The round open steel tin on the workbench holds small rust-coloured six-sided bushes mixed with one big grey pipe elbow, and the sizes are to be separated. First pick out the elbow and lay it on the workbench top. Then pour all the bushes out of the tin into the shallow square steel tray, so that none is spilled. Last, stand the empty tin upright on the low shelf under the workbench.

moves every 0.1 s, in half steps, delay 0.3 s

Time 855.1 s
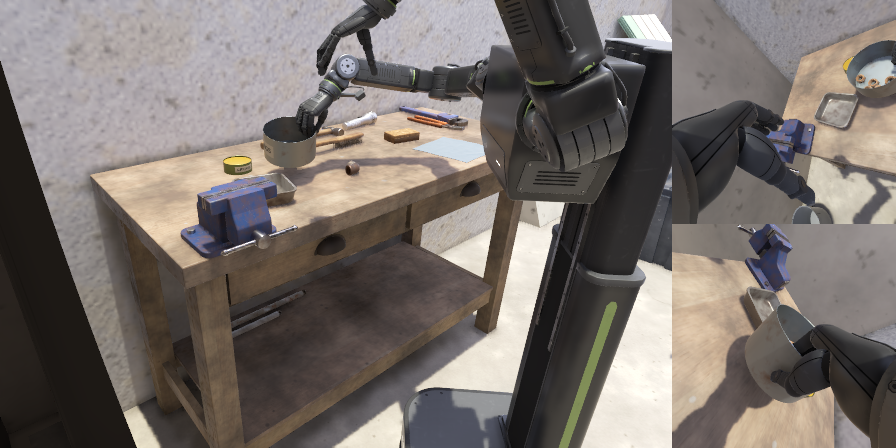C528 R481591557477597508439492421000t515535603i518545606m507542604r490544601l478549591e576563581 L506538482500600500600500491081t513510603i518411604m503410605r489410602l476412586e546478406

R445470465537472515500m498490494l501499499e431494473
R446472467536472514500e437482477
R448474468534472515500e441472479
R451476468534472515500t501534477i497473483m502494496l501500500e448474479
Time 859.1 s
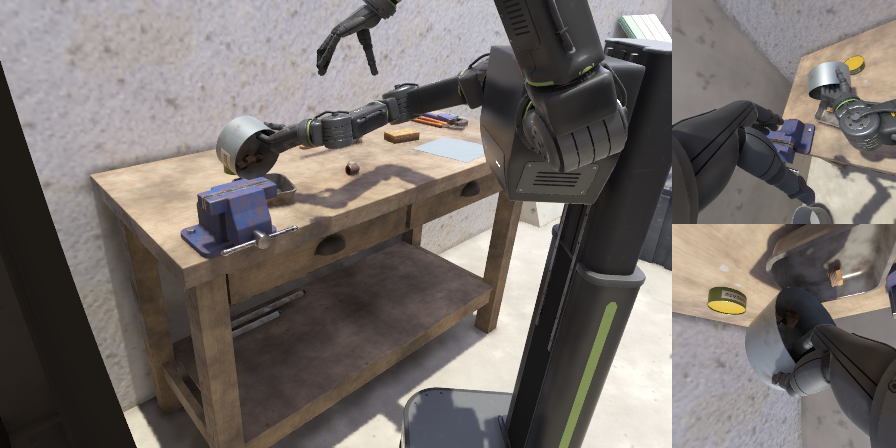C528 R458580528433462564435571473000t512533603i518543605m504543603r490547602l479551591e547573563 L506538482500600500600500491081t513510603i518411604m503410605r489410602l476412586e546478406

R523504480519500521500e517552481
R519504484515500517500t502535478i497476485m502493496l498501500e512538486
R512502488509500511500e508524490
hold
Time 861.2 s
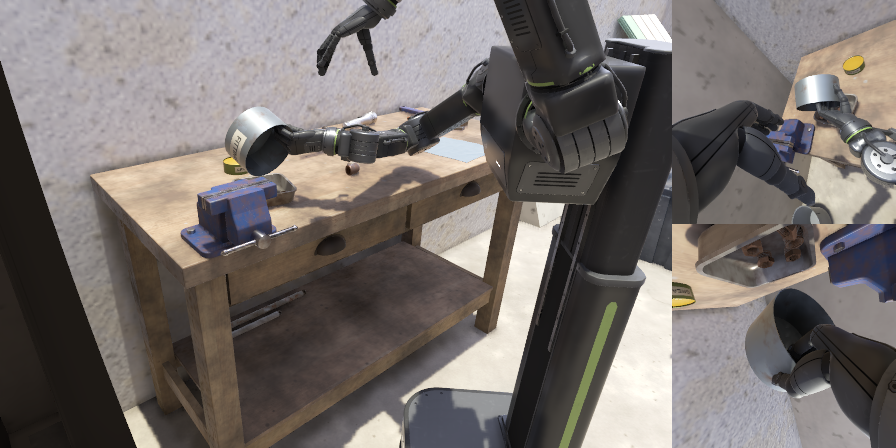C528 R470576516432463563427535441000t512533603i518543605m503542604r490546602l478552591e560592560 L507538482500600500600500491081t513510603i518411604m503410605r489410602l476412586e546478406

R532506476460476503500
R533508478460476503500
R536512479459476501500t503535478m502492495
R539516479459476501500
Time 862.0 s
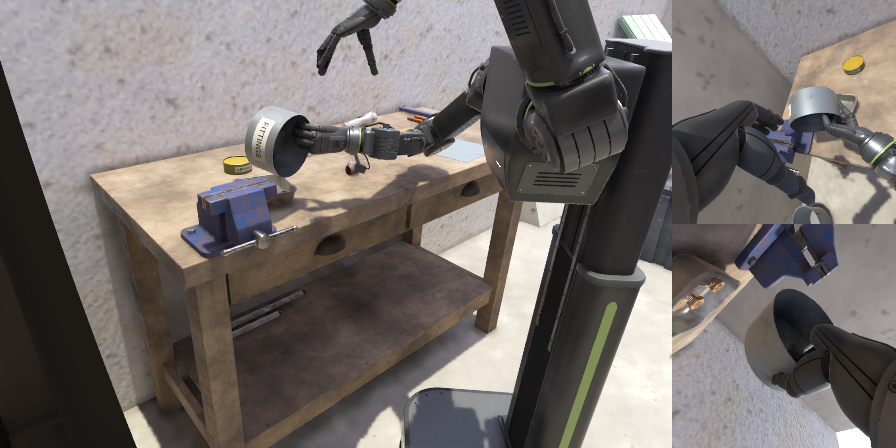C528 R480580508416490553447496415000t513533604i518542605m507542603r490546602l478552591e573594565 L507538482500600500600500491081t513510603i518411604m503410605r489410602l476412586e546478406

R556536476457478495500e559502509
R560540476459476494500e564502506
R566544475458478492500
R571548474459478489500t504535478r500493496
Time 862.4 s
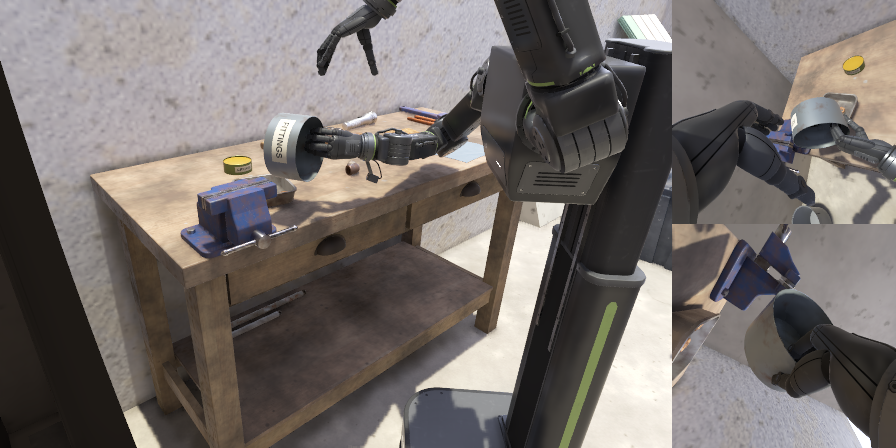C528 R488586504409503540460474412000t513533604i518542605m505542603r490546602l478552591e583594567 L507538482500600500600500491081t513510603i518411604m503410605r489410602l476412586e546478406

R579554472458480488500
R584558469457482486500
R594564466458486483500e582502486
R599568463457490482500e573496487
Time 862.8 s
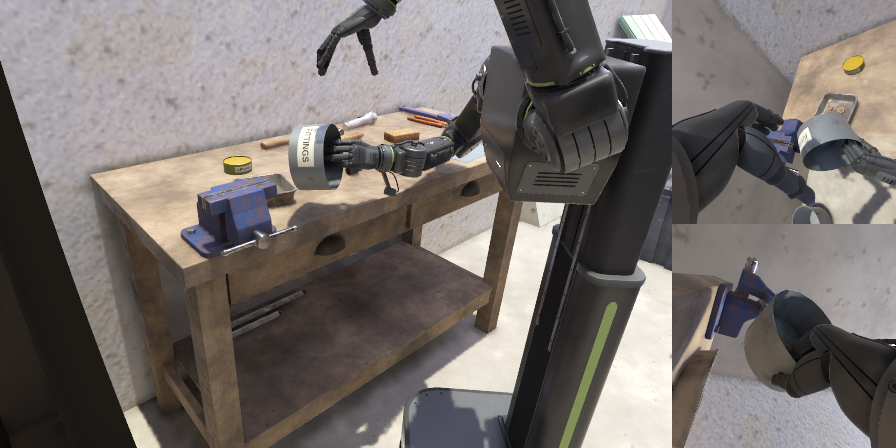C528 R499594500405517525470455416000t513533604i518543605m505542603r489546601l477552591e597595567 L507538482500600500600500491081t513510603i518411604m503410605r489410602l476412586e546478406

R604572459458494481500e565496485
R605574457460498480500e560500480
R604574455464502479500e559508470
R600574453466506478500e556514462
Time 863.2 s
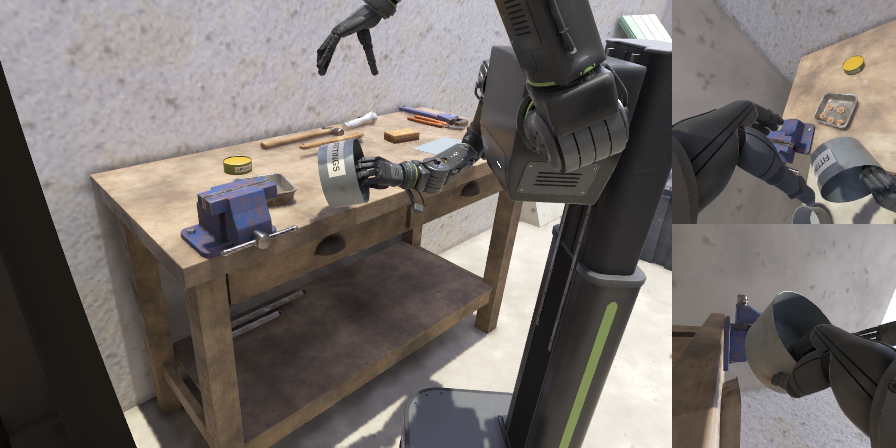C528 R515606494406531512471437428000t513533604i518543605m505542603r489545601l477552591e610595564 L507538482500600500600500491081t513510603i518411604m503410605r489410602l476412586e546478406

R590570452472512480500e553522452
R580564450476514479500
R566556454482516481500
R554550458485516483500
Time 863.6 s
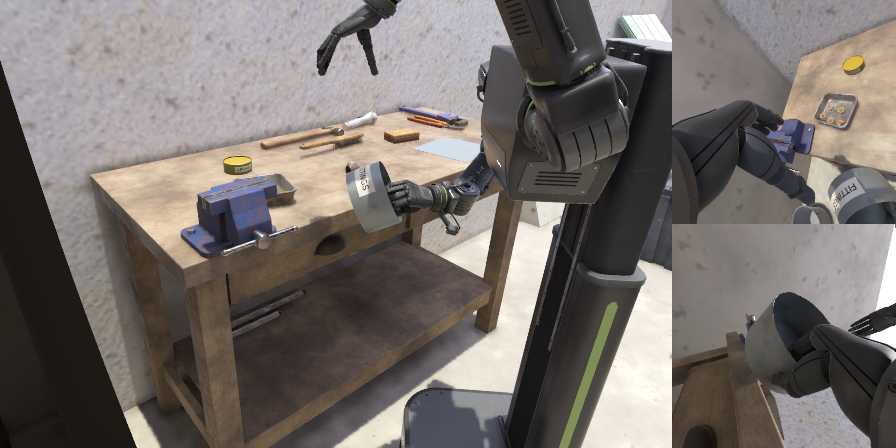C528 R533619486410544505461427443000t513533604i518543605m505542603r489545601l477552591e620597558 L507538482500600500600500491081t513510603i518411604m503410605r489410602l476412586e546478406

R541542464489514486500
R531532470491512489500
R521520481496508493500
R510508489498504497500
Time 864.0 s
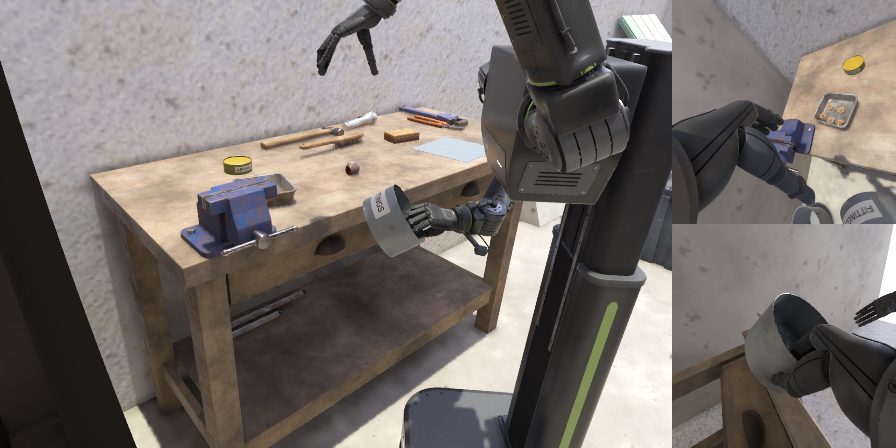C528 R544629478416554508449426456000t513533604i518543605m505542603r489545601l477552591e627601549 L507538482500600500600500491081t513510603i518411604m503410605r489410602l476412586e546478406

hold
hold
hold
hold
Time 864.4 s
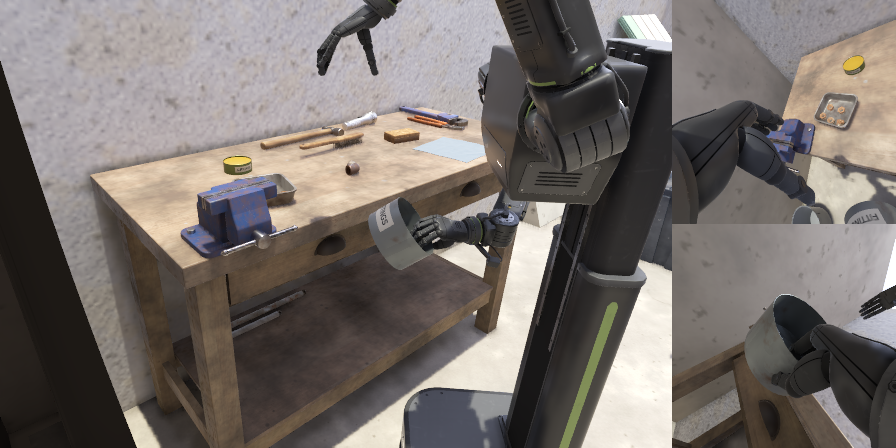C528 R547633475419558510444428460000t513533604i518543605m505542603r489545601l477552591e629602545 L507538481500600500600500491081t513510603i518411604m503410605r489410602l476412586e546478406

hold
R500500500
hold
Rt505535478m499492496
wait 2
R502502499 L503502498
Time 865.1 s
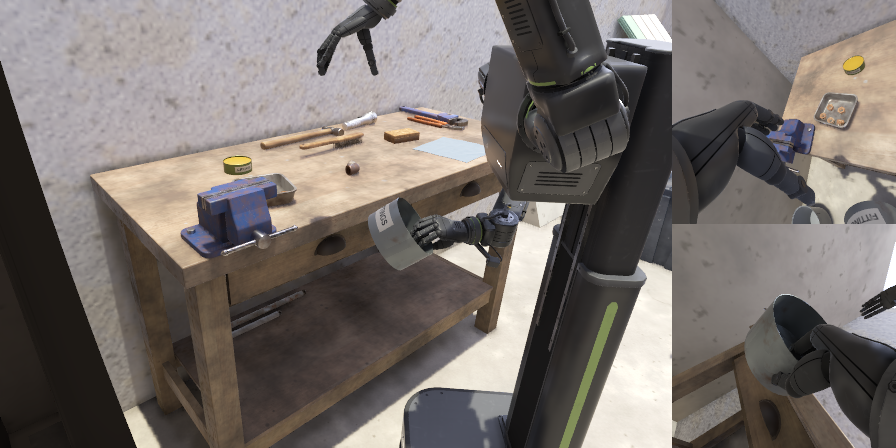C528 R547633475419558510444428460000t513533604i518543605m505542603r489545601l477552591e629602545 L507538481500600500600500491081t513510603i518411604m503410605r489410602l476412586e546478406

R502510499e502510499 L503510498e500510500
R502522499e502524499 L502522499e500524500
R502536499e502540499 L501536497e502540499
R502548499e500550500 L501550497e500550500
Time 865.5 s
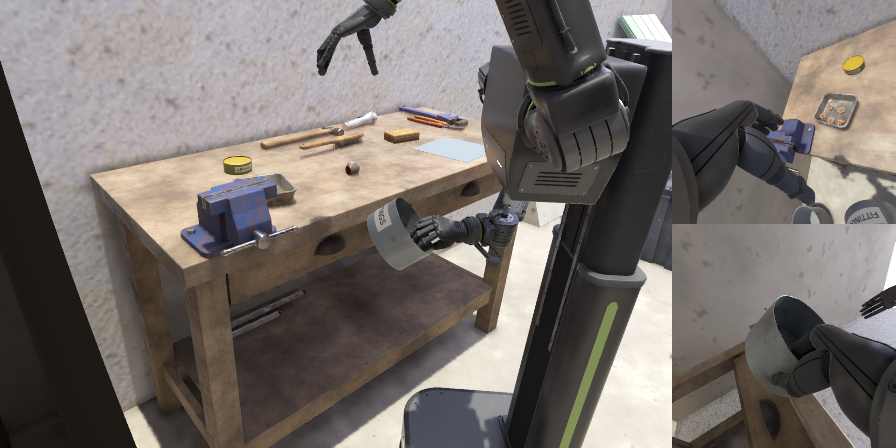C528 R547633475419558510444428460000t513533604i518543605m504542603r489545601l477551591e629603545 L507538481500600500600500491081t513510603i518411604m503410605r489410602l476412586e546478406

R502560499e497556499 L501560497e498554501
R502562499e497556499 L502562499e498554501
R502560499e497556499 L502560499e498554501
R502556499e499554498 L503556498e500554500
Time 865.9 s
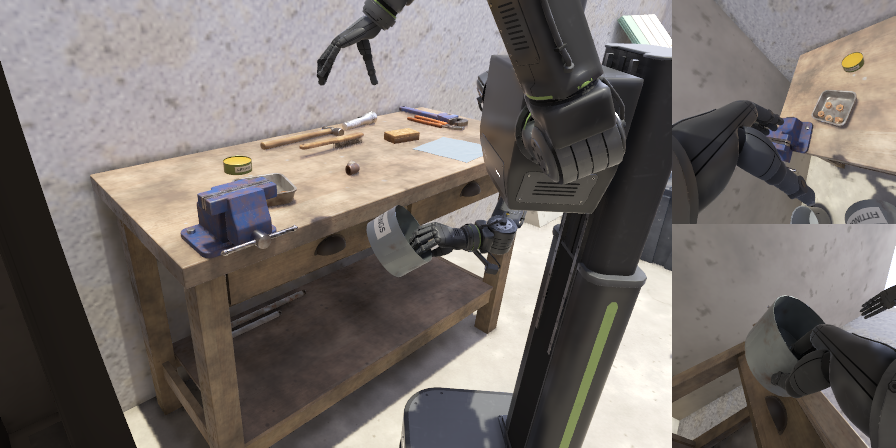C528 R547640475419558510444428460000t513533604i518543605m504542603r489545601l477551591e629610545 L507545481500600500600500491081t513510603i518411604m503410605r489410602l476412586e545486406

R502554499e499554498 L503554498e499554498
R501552497e499554498 L503552498e499552498
R501548497e500552500 L501548497e500552500
R502548499e500552500 L501548497e500552500
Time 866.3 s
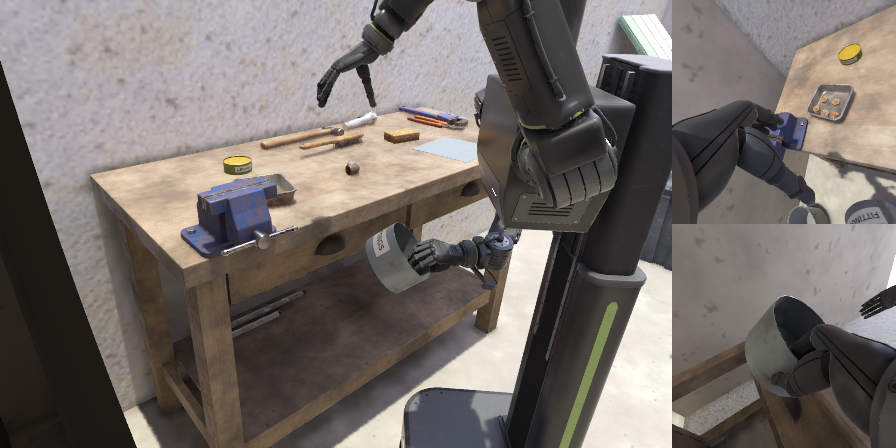C528 R547651475419558510444428460000t513533604i518543605m504542603r489545601l477551591e629620545 L507556481500600500600500491081t513510603i518411604m503410605r489410602l476412586e545495406

R502550499e500552500 L501550497e500552500
R502550499e500552500 L502550499e500552500
R502552499e500552500 L502552499e500552500
R502552499e500552500 L502552499e500552500
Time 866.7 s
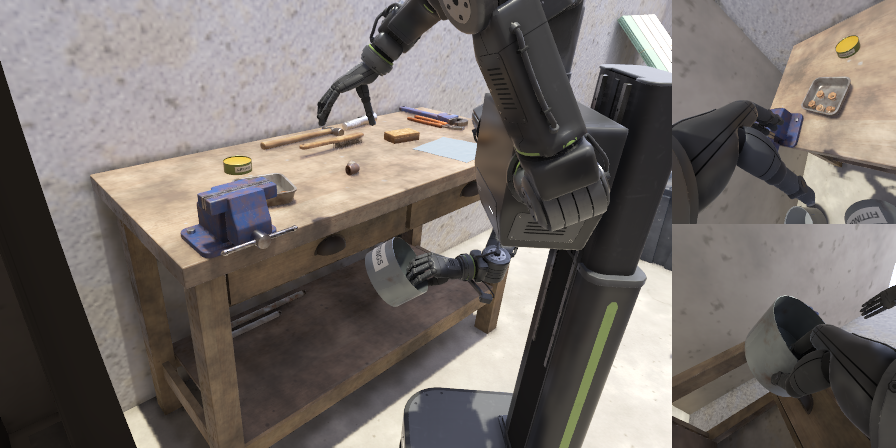C528 R547660475419558510444428460000t513533604i518543605m504542603r489545601l477551591e629629545 L507564481500600500600500491081t513510603i518411604m503410605r489410602l476412586e545504406

R502550499e500552500 L503550498e500552500
R502550499e500552500 L503550498e500552500
R502548499e502552499 L502548499e502552499
R502542499e503550501 L501542497e503552498
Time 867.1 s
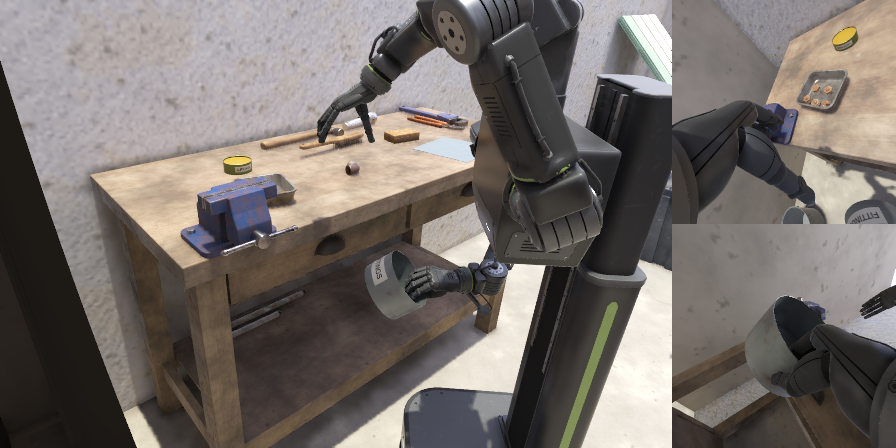C528 R547669475419558510444428460000t513533604i518543605m504542603r489545601l477551591e629638545 L507574481500600500600500491081t513510603i518411604m503410605r489410602l476412586e545513406

R500530500e503542501 L501530497e503542498
Re501524502
hold
L502500499
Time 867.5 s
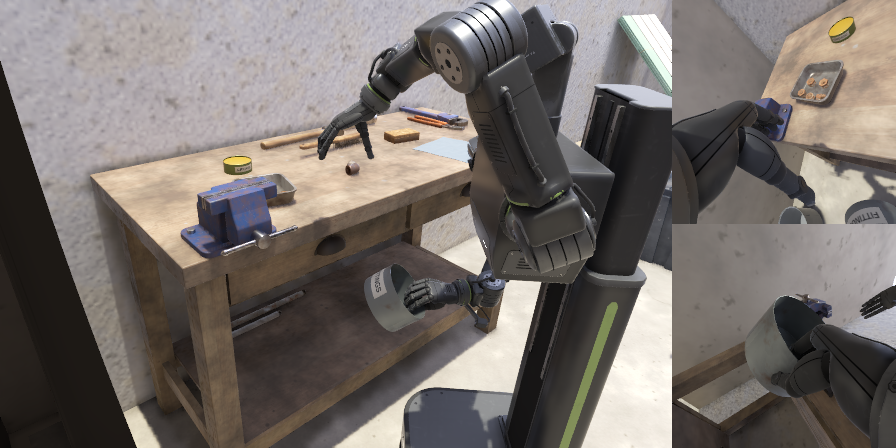C528 R547677475419558510443428460000t513533604i518543605m504542603r489545601l477551591e629646545 L507582481500600500600500491081t513510603i518411604m503410605r489410602l476412586e546522406

hold
R501500497
hold
R502502499
R497514511498504497500t503535477m500493496r502495498
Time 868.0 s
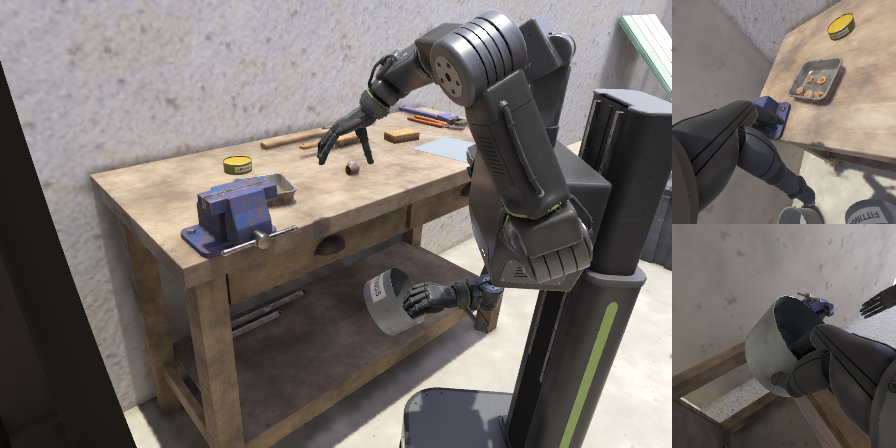C528 R547678475419558510444428460000t513533604i518543605m504542603r489545601l477551591e629647545 L507583481500600500600500491081t513510603i518411604m503410605r489410602l476412586e546523406

R491528524494508494500
R484550540491512489500
R479568552489516486500
R475584564486522480500
R473594572484526477500
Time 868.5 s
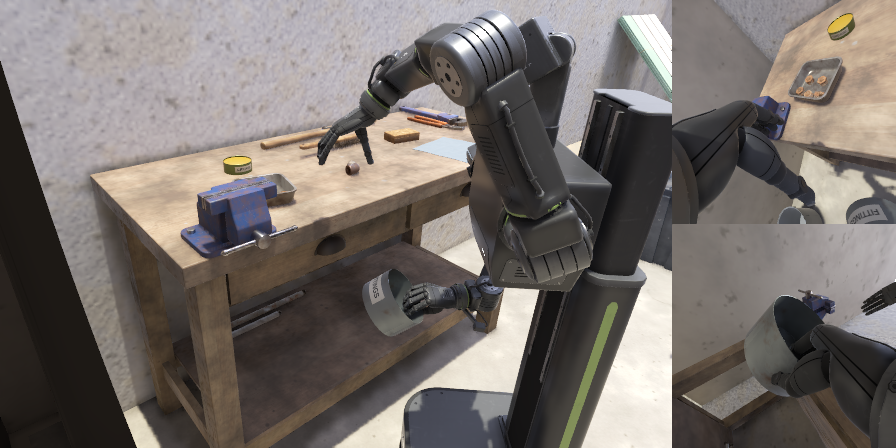C528 R546681478421560511441428463000t513533603i518543605m504542604r491545601l477551591e628648546 L507583481500600500600500491081t513510603i518411604m503410605r489410602l476412586e546523406

R471600577482530473500
R471600577481532472500
R473596576479534473500
R474592574479534473500t503534478i497475484m500492495r500495498
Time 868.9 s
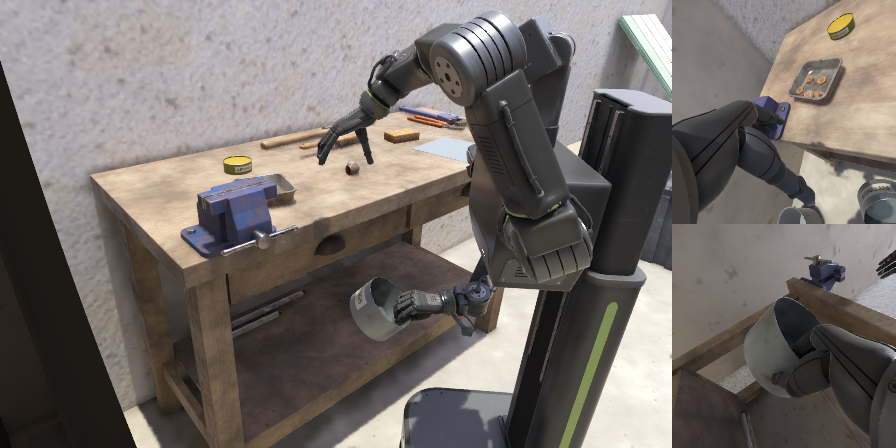C528 R542697489430570514429433478000t513534603i518543605m504542604r491545601l477552591e626649546 L507583481500600500600500491081t513510603i518411604m503410605r489410602l476412586e546523406

R472586575479534473500
R472584575481534472500
R471580577482534473500
R471580577482534473500
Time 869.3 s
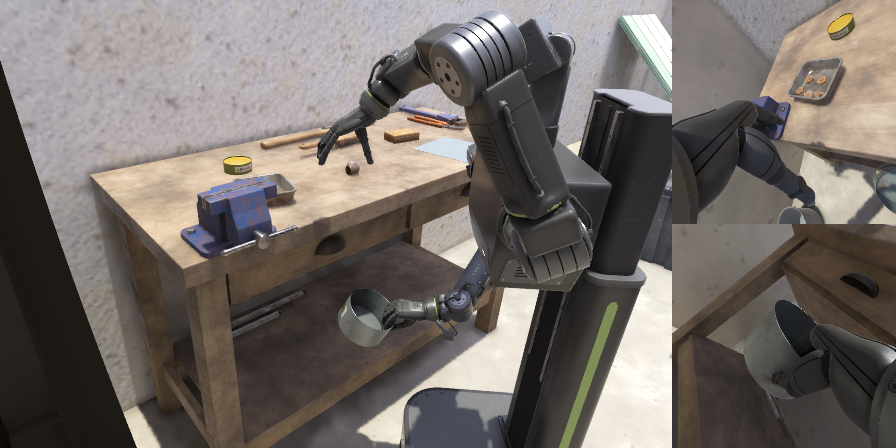C528 R537714503445582517417444501000t514534603i518544605m505542604r490545601l477552591e623652544 L507583481500600500600500491081t513510603i518411604m503410605r489410602l476412586e546523406

R471578580480534474500t503534479m499491494l501499500
R470580583480536474500
R468582587480534474500m500492496
R467584589480534474500m502495498l499500500e435520497
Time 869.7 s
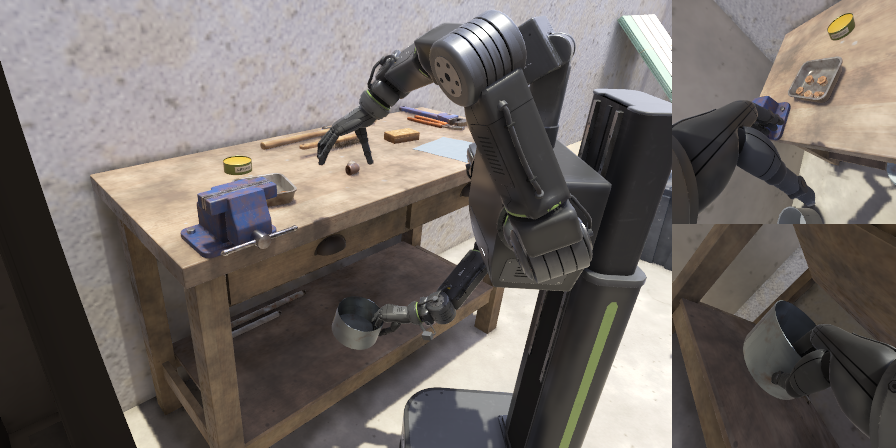C528 R533729516463591516412460524000t514534603i518544605m505542604r490545601l477552591e618655541 L507583481500600500600500491081t513510603i518411604m503410605r489410602l476412586e546523406

R466586588482530478500i497474483m501494497r500495497e428520496
R468588584485526483500m500491495l500500501e421520489
R475584571491516489500
R480578556496510493500l500499500
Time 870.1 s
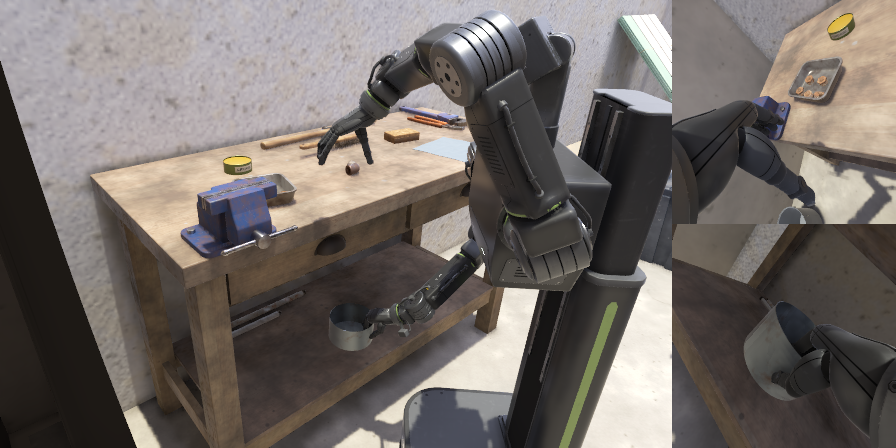C528 R527744531480597510414478546000t514535603i518544605m504543604r490545601l478551591e608659540 L506583481500600500600500491081t513510603i518411604m503410605r489410602l476412586e546523406

R487570538m498490493r501495498l499498499
R494562525
R498548513t502533479m499491494l501499500
R500536504m501494497
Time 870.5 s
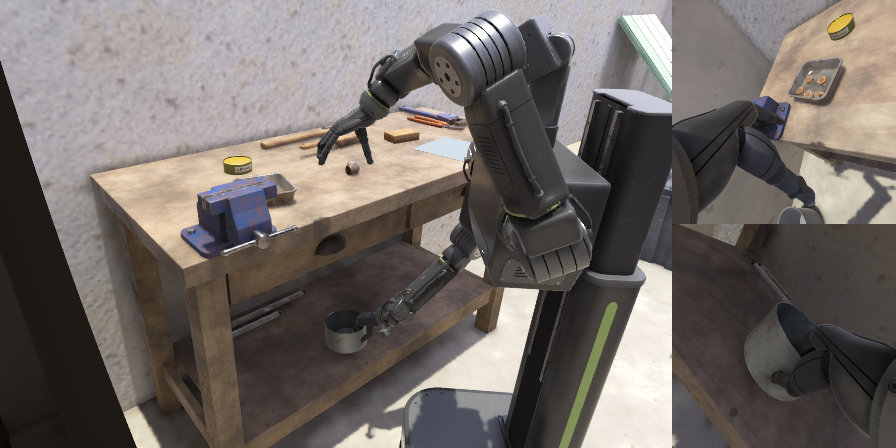C528 R523759543487599505418486555000t515534603i518544605m507542604r490545601l478551592e595662535 L507583482500600500600500491081t513510603i518411604m503410605r489410602l476412586e546523406

R501520502m502496498l500499500
Rt501531481i497474484
Rt499524488i498478488m500496498r500497499l499500500
Rt499522489i498479488r500498499
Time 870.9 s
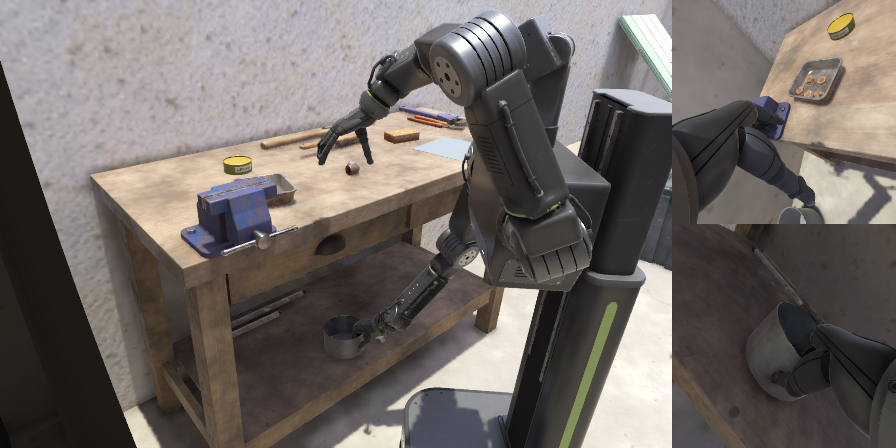C528 R522768545487599505418486555000t514534603i518544605m503542603r490544601l478550591e586664530 L507583481500600500600500491081t513510603i518411604m503410605r489410602l476412586e546523406

hold
Rt499519492i499483492m500497499
Rt499508497i500493497m500499499r500499500
R500496500t501500500i500501500m500501500r500501500
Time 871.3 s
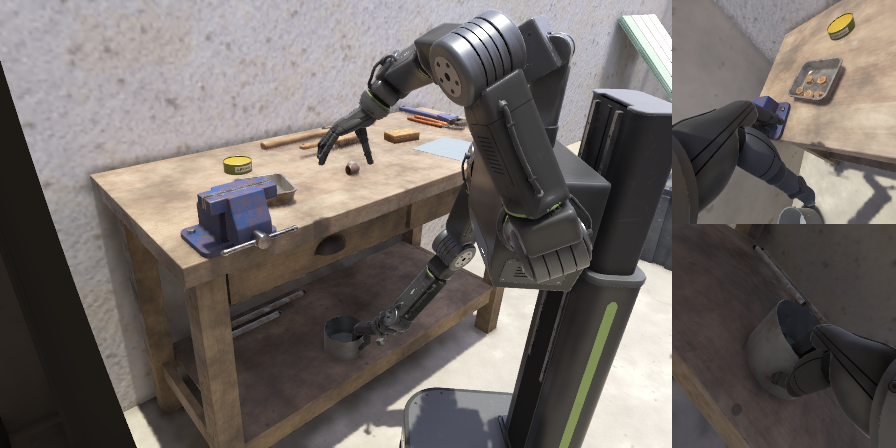C528 R522769545487599506418486555000t514534603i517544605m503542603r490544601l477549591e585664529 L507583482500600500600500491081t513510603i518411604m503410605r489410602l476412586e546523406

R500494500t500499500i500501500m500501500r500501500l500501500
R500492500t500499500i500501500m500502500r500502500l500503500
R502488499t500498500i500502500m500502500r500502500l500503500
R501480497t500495499i500506499m500506500r500505500l500505500
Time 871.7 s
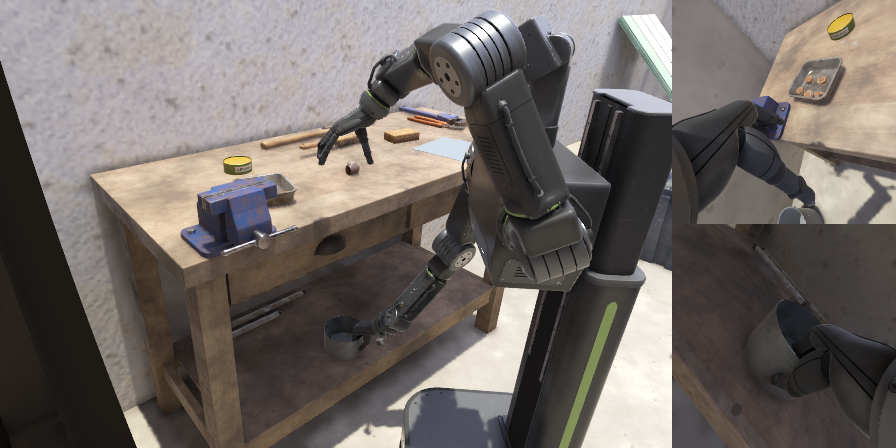C528 R522768545487599506418486555000t514532604i518546606m503543604r490545601l477549591e585664530 L507583481500600500600500491081t513510603i518411604m503410605r489410602l476412586e546523406

R502464499t499489500i500511500m500512501r500509500l500510500
R500446500t499485500i500515500m500515501r500513501l500511501
R502426499t499483501i500517500m501518501r500517501l499518500
R504412495t499482501i500517500m501518501r500518501l500516499
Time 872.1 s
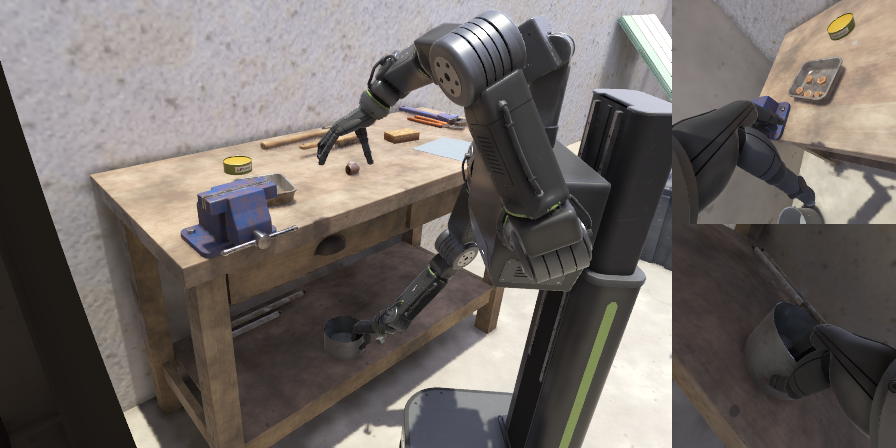C528 R522766545487599506418486555008t514528604i517550605m503548604r490549601l477554591e590664532 L507583481500600500600500491081t513510603i518411604m503410605r489410602l476412586e546523406

R524406481t500482501i500517500m500519501r500516501l500515497
R548410467t500482500i500517500m500519500r500517499l500512496e580462553
R569428452t500485498i500515498m500516499r500515499l500509496e580466537
R578448447m500510499l500507496
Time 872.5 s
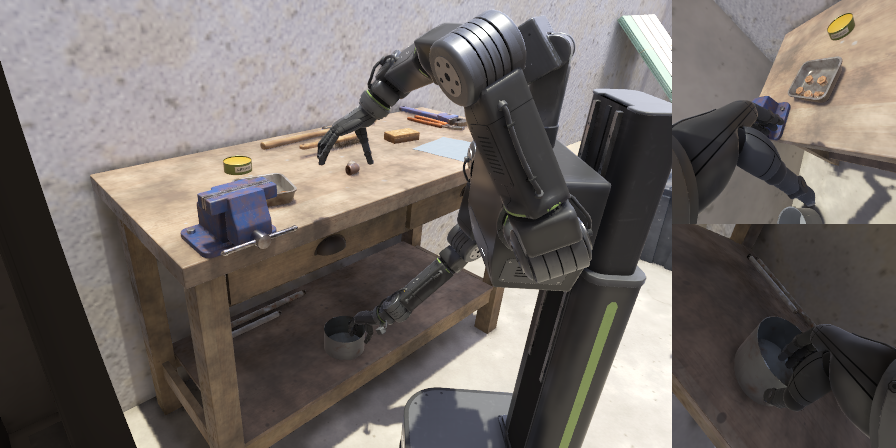C528 R523754545487599506418486555051t513507605i517571606m503570605r490570603l477575591e602660540 L507583482500600500600500491081t513510603i518411604m503410605r489410602l476412586e546523406

R578466447i500503499m500505500r500507500
R572476453l499503498
R562482459
R550484466
